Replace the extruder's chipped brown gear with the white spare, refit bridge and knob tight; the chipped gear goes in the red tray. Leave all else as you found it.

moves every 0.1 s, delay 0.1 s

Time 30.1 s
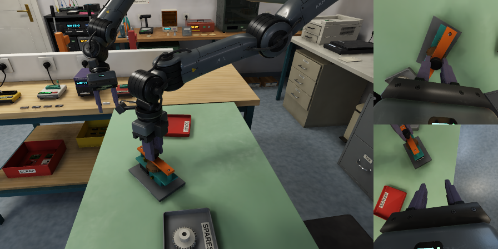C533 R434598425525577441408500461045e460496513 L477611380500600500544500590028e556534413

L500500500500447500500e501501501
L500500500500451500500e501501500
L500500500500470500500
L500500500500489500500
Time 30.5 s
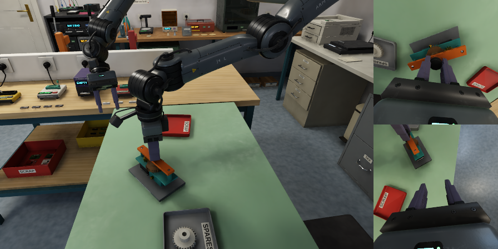C533 R434598425525577441408500461045e460496513 L477611380500600500472499596028e557535413

hold
hold
L500500500500501500510
hold
hold
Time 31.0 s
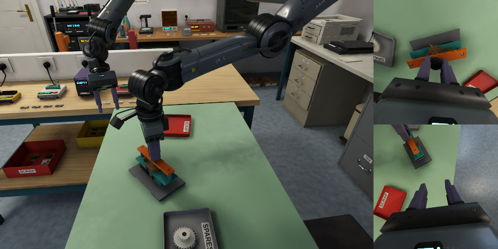C533 R434598425525577441408500461045e460496513 L477611380500600500468500595028e556534413

hold
hold
hold
L500500500500512500500
L500500500500535500500
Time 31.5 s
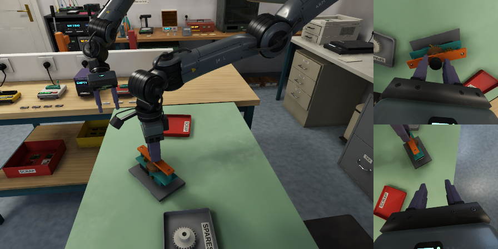C533 R434598425525577441408500461045e460496513 L477611380500600500469500595038e556534413

L500500500500550500500
L501500500500555500500
L500500500500555501500
L500500499500555501500
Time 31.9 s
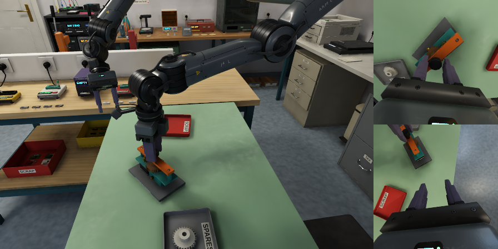C533 R434598425525577441408500461045e460496513 L477611381500600500534500594038e560538411

L500500500500555500500e505501487
L500500500500555500500
L500500500501555500500
L500500500501555500500
